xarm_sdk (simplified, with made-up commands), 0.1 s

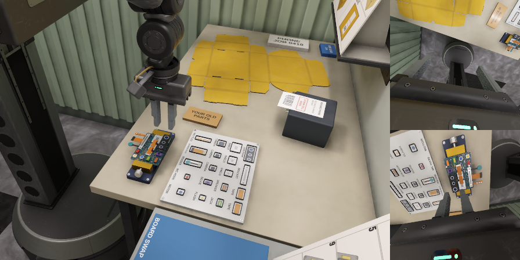R 469 -194 89, 0 0 -100, -100 8 0, 24. L 362 137 308, 0 0 -100, 0 -100 0, 110. Base. Camera 637 -710 530, -14 75 -65, 98 21 4
right.set_servo_cartesian([468.9, -194.0, 89.4, 179.9, 0.0, -94.8])
right.set_gripper_position(184)
left.set_servo_cartesian([362.3, 136.7, 308.4, -180.0, 0.0, 0.1])
left.set_gripper_position(850)
base.move(0.0, 0.0, 0.0)

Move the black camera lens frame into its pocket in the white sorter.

right.set_servo_cartesian([469.1, -194.0, 83.2, 179.9, 0.0, -94.9])
left.set_servo_cartesian([362.2, 136.4, 308.4, -180.0, 0.0, 0.1])
